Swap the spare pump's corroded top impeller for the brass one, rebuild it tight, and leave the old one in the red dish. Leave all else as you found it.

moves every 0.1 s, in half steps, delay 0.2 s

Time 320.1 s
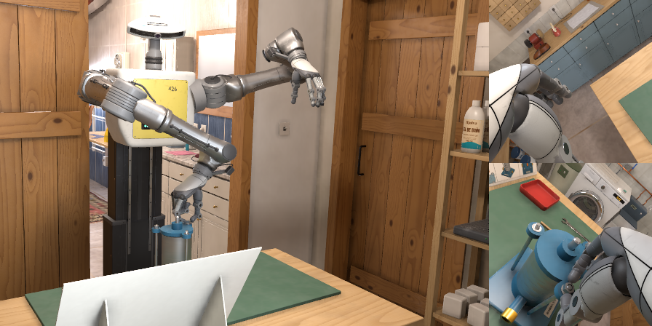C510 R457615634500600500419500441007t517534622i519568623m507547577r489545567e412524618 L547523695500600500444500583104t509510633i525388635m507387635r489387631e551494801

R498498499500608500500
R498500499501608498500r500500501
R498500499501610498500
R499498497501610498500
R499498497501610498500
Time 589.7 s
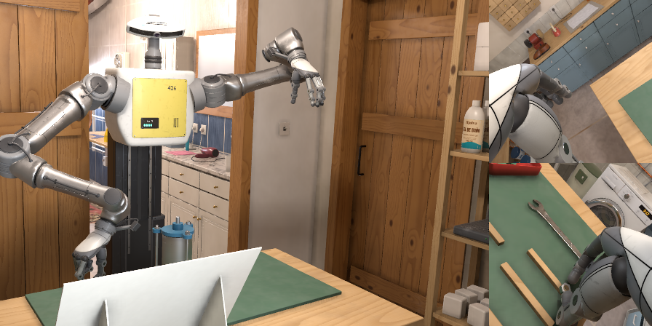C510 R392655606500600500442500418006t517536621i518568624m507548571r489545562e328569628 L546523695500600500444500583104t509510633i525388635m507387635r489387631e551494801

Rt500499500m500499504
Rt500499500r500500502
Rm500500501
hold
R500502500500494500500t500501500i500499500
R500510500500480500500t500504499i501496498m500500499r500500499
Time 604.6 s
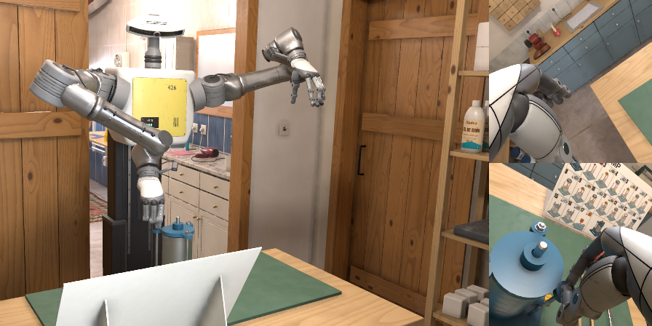C510 R436616618501600501517501402000t518538622i520562623m507547572r490544563e367514606 L546523695500600500444500583104t509510633i525388635m507387635r489387631e551494801

R501500504499616502500m500501498r499501499e566550511
R501500504499616502500e567524513
R501498503499616502500e563502514
R504498501499618502500e539510510
R502498501502616501500e523512506
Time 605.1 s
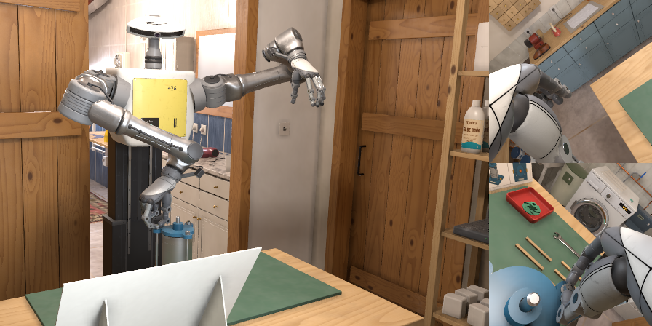C510 R436615618501600500430501428001t518538622i520562624m507548569r489546561e385526608 L546523695500600500444500583104t509510633i525388635m507387635r489387631e551494801

R500500500502616501500
R501498498500616500500e485528499
R500498500501618498500
R500500500501618498500
R501498498501618498500
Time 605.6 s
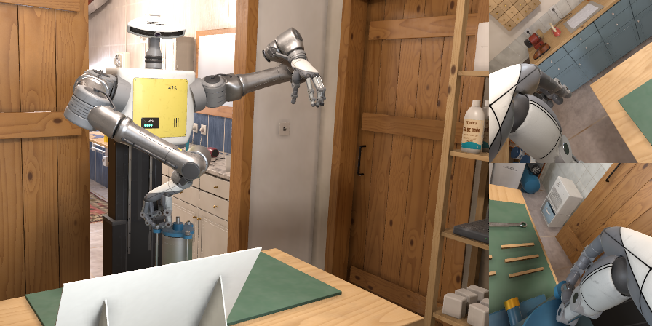C510 R437615619499600499406500534000t518540622i519564624m507548568r489546561e388530609 L546523695500600500444500583104t509510633i525388635m507387635r489387631e551494801

R499498497501616498500
R498500499501616498500
R498498499501618496500
R496498499501618496500
R496498499501618496500
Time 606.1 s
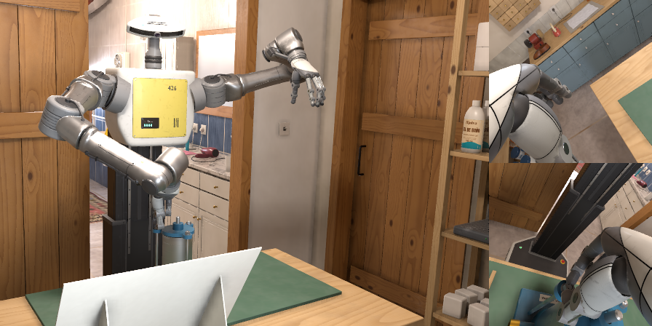C510 R438615618499600499483501598000t518539622i520563624m507548568r489546561e371537608 L546523695500600500444500583104t509510633i525388635m507387635r489387631e551494801

R496498499501618498500
R496498499501618498500
R497498501501588496500
R497498501502544494500
hold
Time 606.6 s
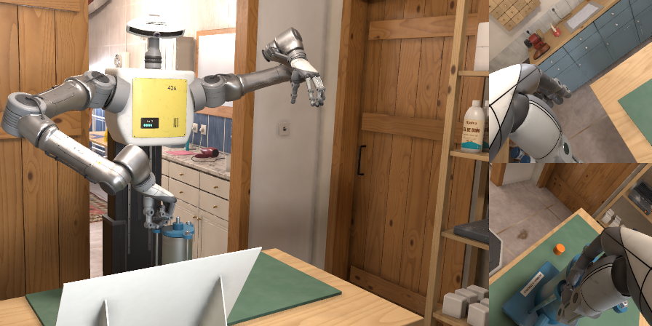C510 R437615617498600500576502565000t518539622i520563624m507548568r489546561e344537611 L546523695500600500444500583104t509510633i525388635m507387635r489387631e551494801

hold
R499498502500498500500m500501499r500501499
R499498502500484500500t501504499i500496498
R499498502498466499500t500499500i500499500m500499500r500499500
R499498502498436499500i500501500m500499501r500499501
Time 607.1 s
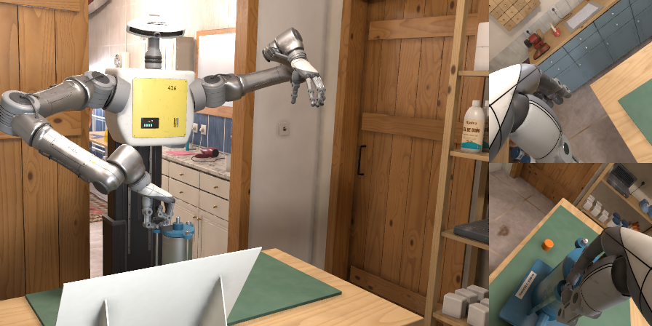C510 R437615617500600501582500558000t518539622i520563624m507548568r488546561e339536612 L546523694500600500444500583104t509510633i525388635m507387635r489387631e551494801

R501500503500408500500t500499500
R501500503499394502500t500499500i500501500
R501500504499390502500t500499500i500501500
R499498504499390502500t500497500i500504500
R497498503499390502500
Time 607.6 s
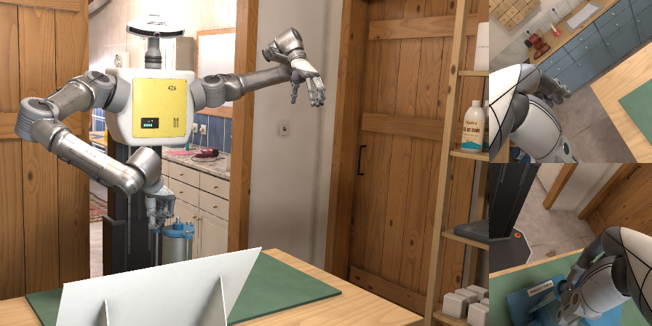C510 R438615618501600500523500597004t517537623i519566624m507548568r489546561e354539609 L546523694500600500444500583104t509510633i525388635m507387635r489387631e551494801

R496498505497390503500i500503500
R496498505497390503500i500501500m500500502r500500501
R497496503497392503500i500499500m500499505r500499504
R497496501499392502500i499499500m500500506r501499506
R497494501499392502500m500500507r501499506
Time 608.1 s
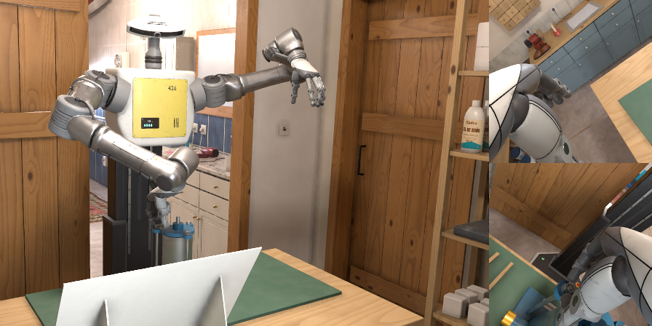C510 R437615618501600500432501573008t517534623i519569624m507548570r489546562e377537608 L546523695500600500444500583104t509510633i525388635m507387635r489387631e551494801

R495496502497390501500m500500506r500499506
R495496502497390501500m500500505r500499504
R497498503497390501500t500497500
R499500502497390501500
R497500501497390501500e510454501
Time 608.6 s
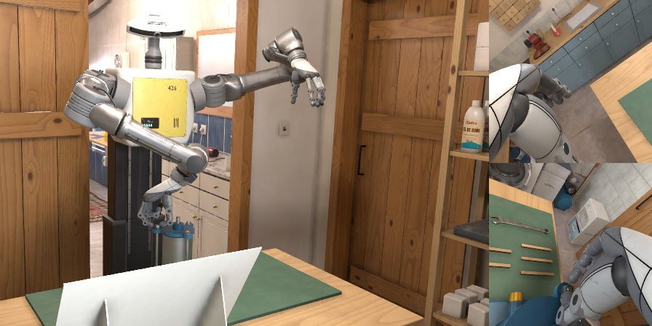C510 R437615618501600501401501485005t517536622i518568624m507547579r489543570e388528609 L546523695500600500444500583104t509510633i525388635m507387635r489387631e551494801

R496500501497392501500
R494500498498392499500
R492500497501392498500
R492498497500392500500r500500501
R496496501498392499500
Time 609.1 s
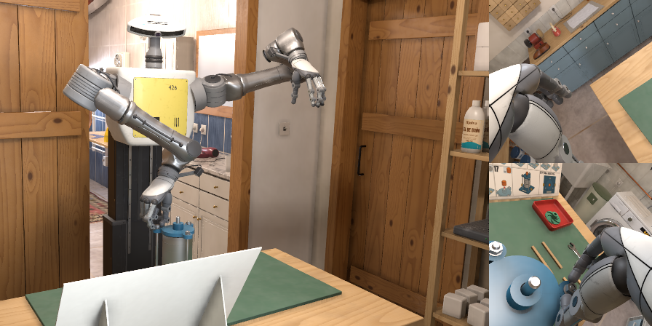C510 R437616618500600500458500409008t517533622i518568624m507547580r489543571e388516609 L547523695500600500444500583104t509510633i525388635m507387635r489387631e551494801

R497496501499392497500e439448498
R498498499501392498500
R496498499501392498500
R496498501503392499500e420466504
R496498499503398499500e422484504
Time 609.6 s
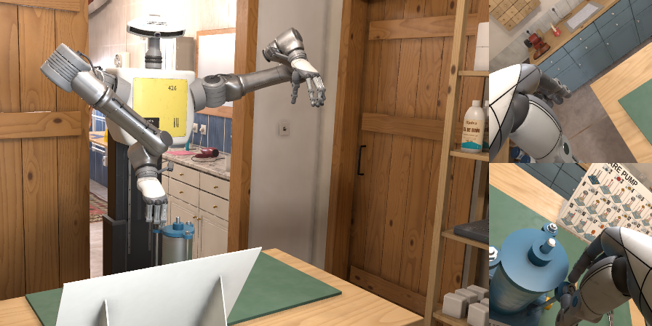C510 R437616618499600500552500415008t517533622i518568624m507547580r489543572e374503608 L547523695500600500444500583104t509510633i525388635m507387635r489387631e551494801

R496496499501434496500
hold
hold
R499500502503500499500
hold
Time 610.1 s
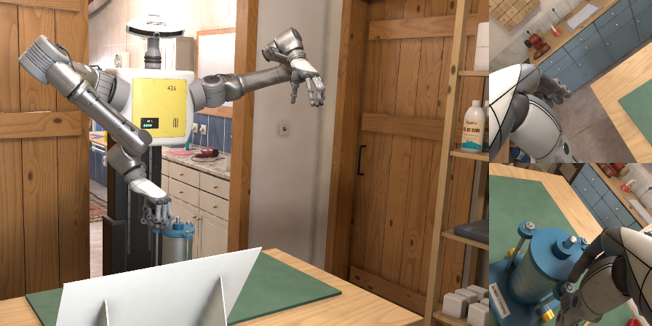C510 R436615617500600499591500458008t517533622i518568624m507547580r489543572e360499609 L546523694500600500444500583104t509510633i525388635m507387635r489387631e551494801

R497498501
hold
hold
hold
R497500501
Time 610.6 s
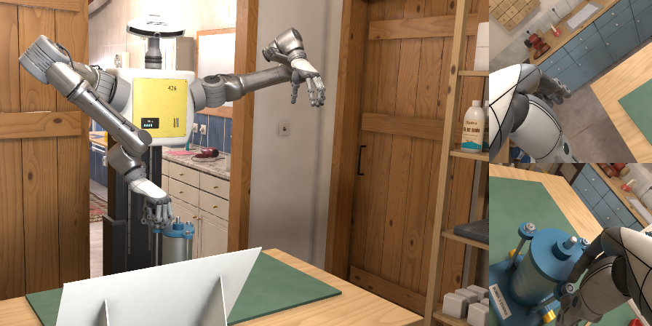C510 R437615618500600500591500458008t517533622i518568624m507547580r489543572e360499609 L546523695500600500444500583104t509510633i525388635m507387635r489387631e551494801

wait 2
Rt500502500i500498500
Rt501505500i501495500e496508499
hold
Rt501505500i500500499
Rt500502499i500497498r500500499
Rt500504498i500494497m500500498r500500498
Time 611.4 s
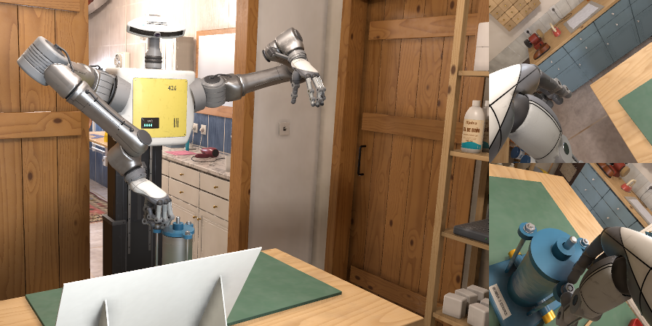C510 R437615617500600500591500458004t517536622i519566624m507547580r489543572e359499609 L546523695500600500444500583104t509510633i525388635m507387635r489387631e551494801

R497498501t500507497i501491497m500500496r500500497
Rt500506498i501494498r500500497
R497498501500504500500t500506498i501494498m500500497r500500497e496508499
R497498501500524500500t500504499i501496499m500500497r500500497e484530497
R497498501500548500500t500503499i500497499m500500497r500500497
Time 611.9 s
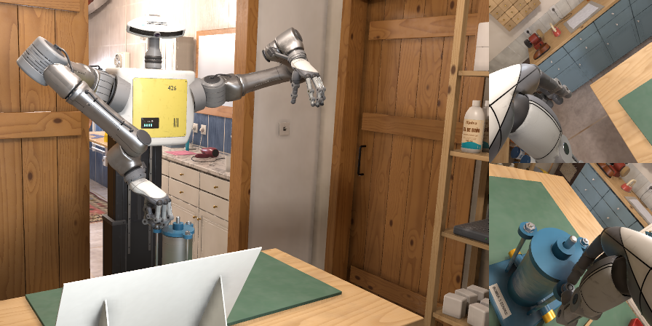C510 R436615617500600500591500458001t518538622i519564623m507547576r489543569e359500609 L546523695500600500444500583104t509510633i525388635m507387635r489387631e551494801

R497498503500578500500t500504499m500500497r500500497e518554491
R499500504500602500500t500505499i500495498m500500497r500501497
R498500506500614500500t500506498i501494497m500500497r500501497e586552492
R501500504497616501500t500507498i501493497m500500497
R501498504497616503500t500508497m500501498r500501498
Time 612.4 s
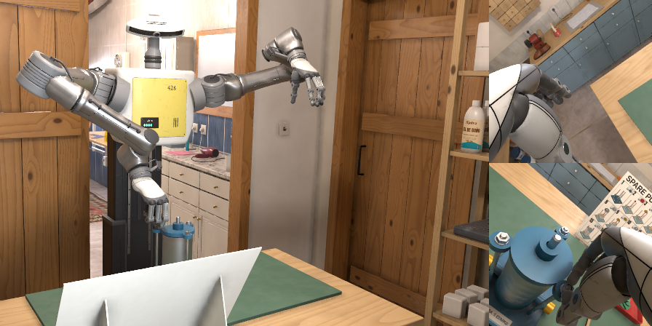C510 R436615618500600501557501418002t518538622i519564623m507547572r489544564e360510607 L546523695500600500444500583104t509510633i525388635m507387635r489387631e551494801

R501498504499616504500t501510497i502493497m500501498
R501500504499616502500t501509497r500501499
R499500502499618502500t501510497i502492497r500501499e566546513
R499500502499616502500t501509497i501491496e566514513
R502500501499616502500t501509497e555496511
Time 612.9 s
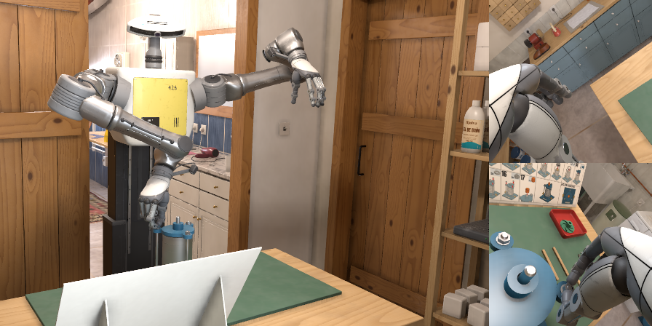C510 R436615618501600501467501405001t518538622i519563623m507548568r489545561e380524607 L547523695500600500444500583104t509510633i525388635m507387635r489387631e551494801

R502498501499616502500e535504508
R500498500500616500500e518508504
R501500498501616498500
R501498498501616498500
R499500497503618499500
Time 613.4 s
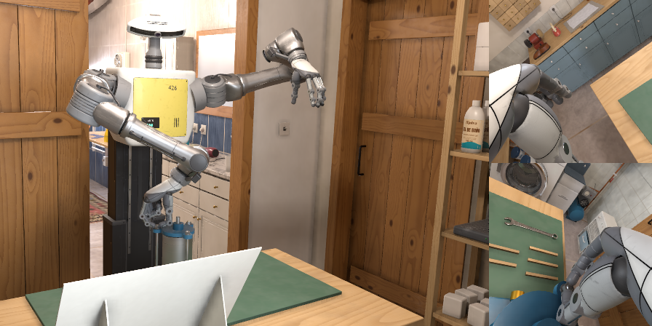C510 R437615619500600499400500491001t518539622i519563623m507548568r489546560e390527609 L547523695500600500444500583104t509510633i525388635m507387635r489387631e551494801

R499500497501618498500
R499500497501618498500
R499500497501616498500
R497500497501616498500
R497498497501618498500
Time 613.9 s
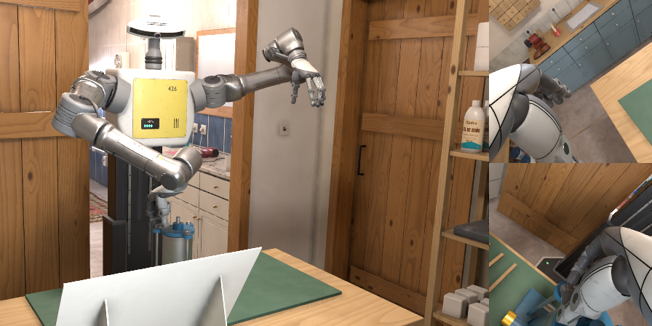C510 R437615619499600500443500582001t518539622i519563623m507548568r489546560e378536608 L547523695500600500444500583104t509510633i525388635m507387635r489387631e551495801

R496498499501618498500
R494498498499618497500
R494498498499618497500
R494498498499610496500
R496498499500570494500
